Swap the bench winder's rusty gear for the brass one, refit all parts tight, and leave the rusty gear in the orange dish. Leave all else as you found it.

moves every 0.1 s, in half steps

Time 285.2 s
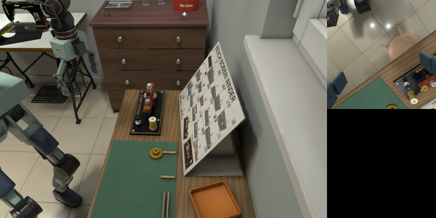C542 R423630430500600500546500589138e347516424

hold
B504500500
B514500500
B528499500
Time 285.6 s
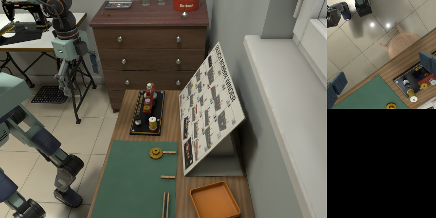C542 R426630428500600500546500589138e349516423

B541498500
B551498500
B558498500
B562498500
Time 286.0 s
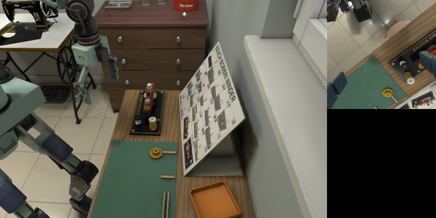C542 R446630416500600500546500589138e367516413

B560498499
B555498499
B549498500
B539499500
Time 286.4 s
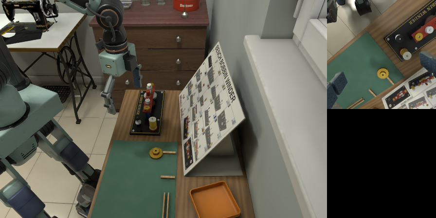C542 R467630404500600500546500589138e388516400

B527499500
B513500500
hold
hold
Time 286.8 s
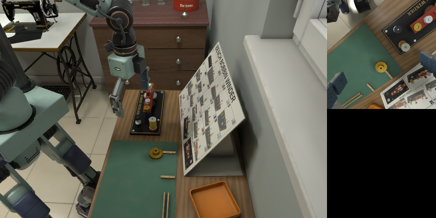C542 R471630402500600500546500589138e395516397

hold
hold
hold
R504504522500522500460
R507510547500544500460
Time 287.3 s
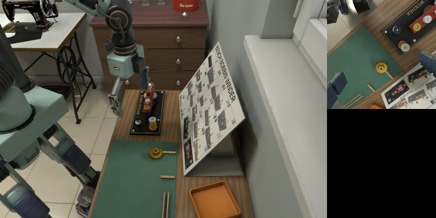C542 R471630404500600500552500586137e395516397

R511516571500550500460
R512518585500550500460
R513518592500550500460
R513518592500552500460
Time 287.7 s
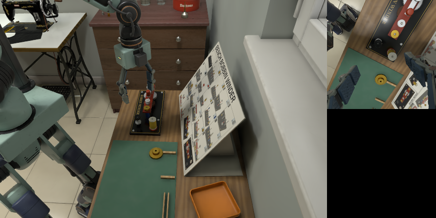C542 R473633419500600500577500564093e401518402

R513518592500552500460
R514518591501550498460
R514518591501550498473
R514520591503552499500
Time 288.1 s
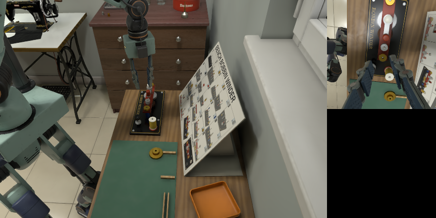C542 R476638441500600499597501526030e408522411

R514526591503552499500
R513532583501548498500
R509536561501530498500
R505538534
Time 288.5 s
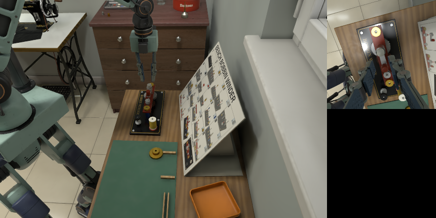C542 R479645459500600499600500493030e415528421

R502524514
R500508504
hold
hold
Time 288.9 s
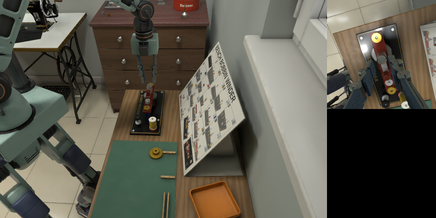C542 R479648461500600500600500493030e416530423

R501514498
R503526499
R502528501
R500522500
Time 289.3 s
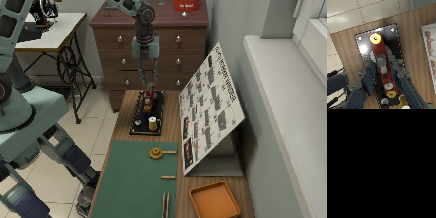C542 R479652461500600500600500493030e418531423

hold
hold
R500500500
R500500500500500500470
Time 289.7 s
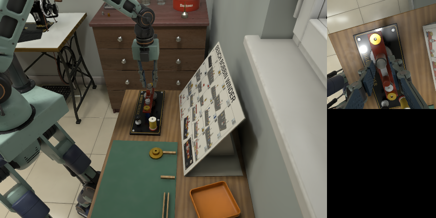C542 R479654461500600500600500493030e418532424

hold
hold
hold
R500500500
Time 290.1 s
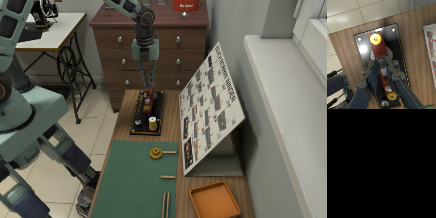C542 R479654461500600500600500493017e418532424

hold
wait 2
R500494500
R500486500
R500480500
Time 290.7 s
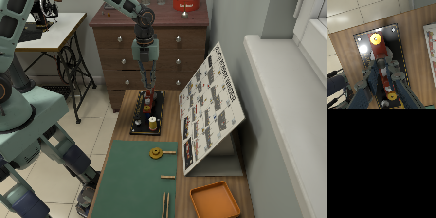C542 R479653461500600500600500493016e418532424

R500474500
R500482500
R500482500
R500486500
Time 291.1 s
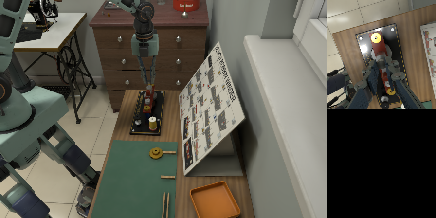C542 R479648461500600500600500493016e416530423

hold
hold
hold
R497492476
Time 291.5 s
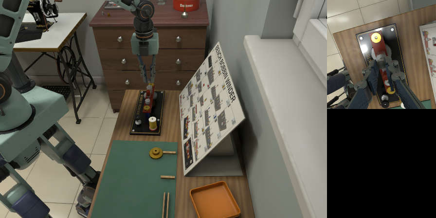C542 R479647461500600500600500493016e416530423

R493486447
R488494419502500501500
R485510402
R485518393
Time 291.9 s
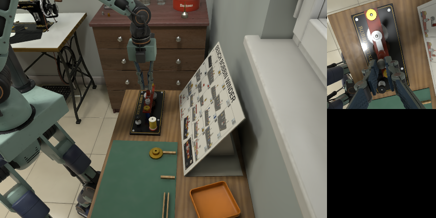C542 R477646448500600501600500493016e412525415

R485518393
R484520395
R485520393
R485524393
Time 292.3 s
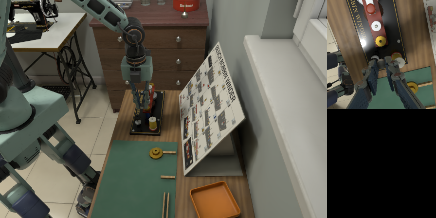C542 R474651421500600501600500493016e410523406

R486530396
R486546405
R488560418
R492574442
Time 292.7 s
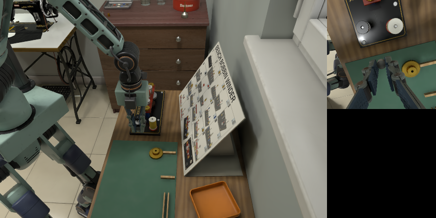C542 R471661400500600501600500493016e414524399

R495576466
R497558485
R499532497498502499500
R499512502
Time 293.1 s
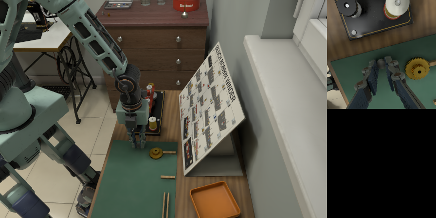C542 R471673396500600501600500492016e423530398

hold
hold
R500500500
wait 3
R500500500500500500513
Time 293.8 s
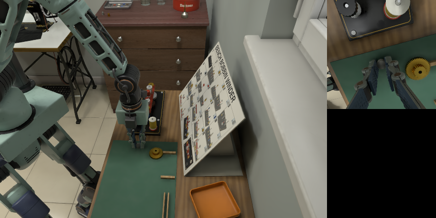C542 R470673396500600500600500492016e423530398

hold
hold
R502500501
R502494501
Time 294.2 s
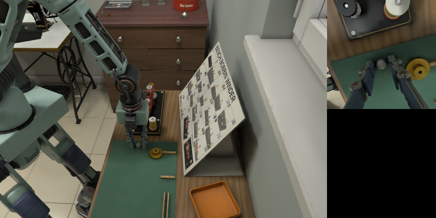C542 R471673396500600500600500492030e423530398

R499480502
R499462506500500500506
R502440519
R507428539
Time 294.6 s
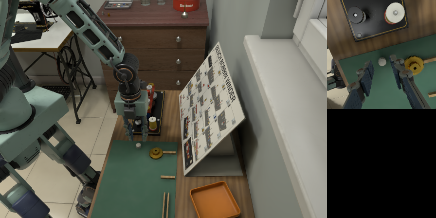C542 R471665398500600500600500492036e417526399

R510432568
R513448588
R516464600
R513474601
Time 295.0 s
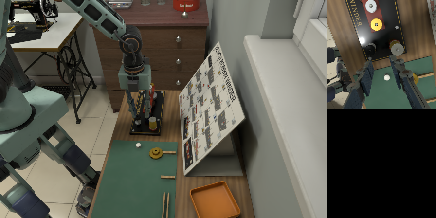C542 R474653418500600500600500492036e410523405

R514478604
R516478605
R516478605
R516478605
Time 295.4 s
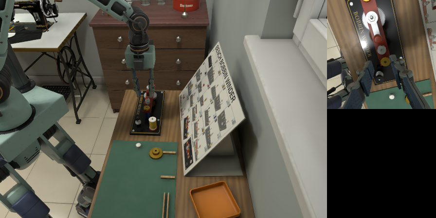C542 R477648441500600500600500492036e411525414

R514482604
R514492595
R510514573
R507526544
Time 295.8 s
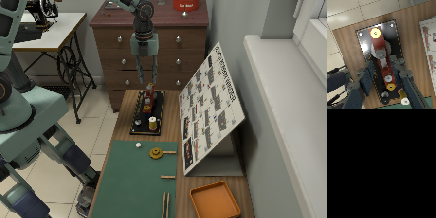C542 R479648459499600500600501492036e415529422

R503516520
hold
hold
hold
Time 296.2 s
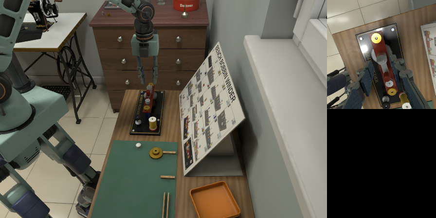C542 R479649461500600500600500492036e416530424

R499520497500498500500
R499536497500496500500
R501540498
R500532500
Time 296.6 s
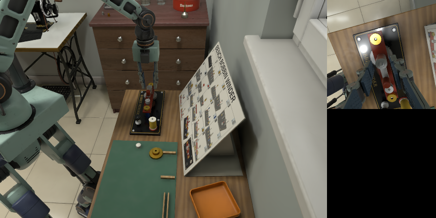C542 R479656461500600500600500494036e419532425

R498520499
hold
hold
R500498500500500500464
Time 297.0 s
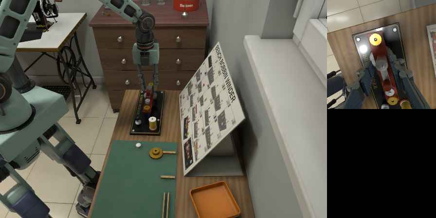C542 R479658460500600500600500494036e420533426

hold
hold
hold
hold
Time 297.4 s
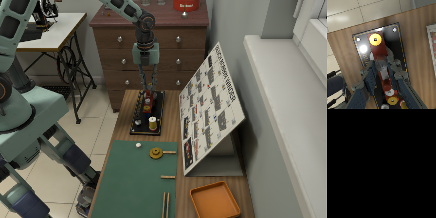C542 R479657460500600500600500494023e420533426

hold
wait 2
R500492500
R500482500
R500470500
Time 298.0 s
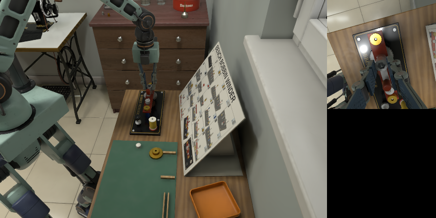C542 R479656460500600500600500494023e419532425

R498464495
R495468466
R491476435
R489492411497500501500
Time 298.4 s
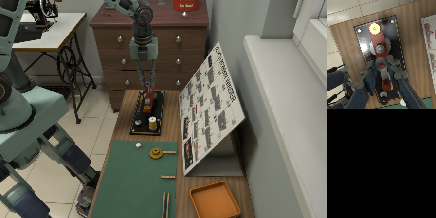C542 R478649453500600500600500494023e414528420

R488508401
R485518398
R486516396497500501500
R485516398
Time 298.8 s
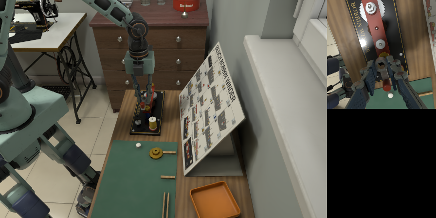C542 R475652431500600499600500494023e412525412

R485516398496502500500
R486516396
R486516396
R485518398497500501500
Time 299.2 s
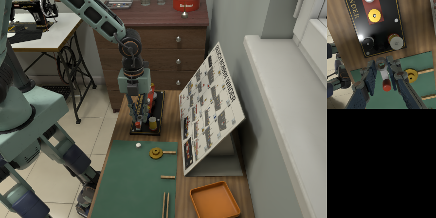C542 R472655409500600498600500493023e411523404

R486520401496500500500
R488532406496500500500
R487546412
R490560436497502501500
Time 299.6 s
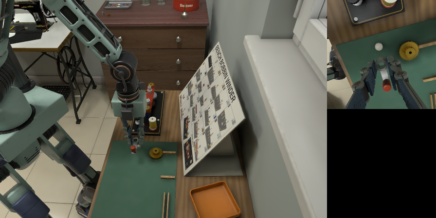C542 R470663388499600496600500493023e415525398

R496564464
R498550486496500500500
R500530496
R499512502
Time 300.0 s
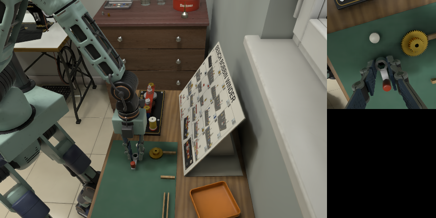C542 R469674383499600494600500492023e423530396

hold
hold
R500500500
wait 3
R500500500500500500513
hold
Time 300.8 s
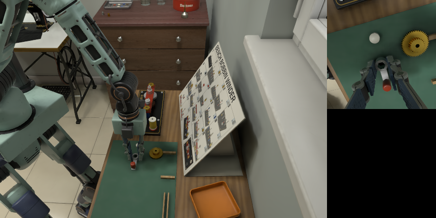C542 R469674383499600494600500492024e423530396

hold
hold
R500494500
R500480500
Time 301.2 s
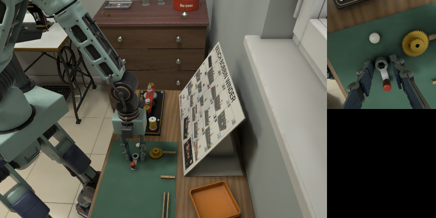C542 R469673383499600494600500492036e422530396

R501462507500500500496
R502444521503500499500
R508438542
R512448565502500501500
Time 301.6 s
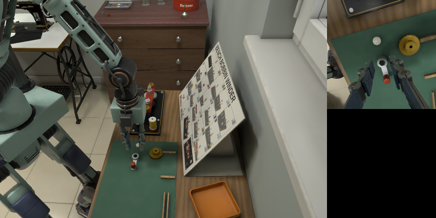C542 R470662388500600495600500492032e414524398

R515462584502500501500
R516472591
R515478593504500500500
R516480596
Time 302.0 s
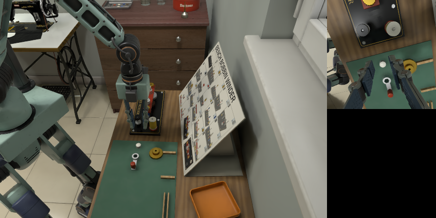C542 R472656404500600496600500492032e411523405

R514480595
R515480593503500499500
R516482591504500500500
R515486593
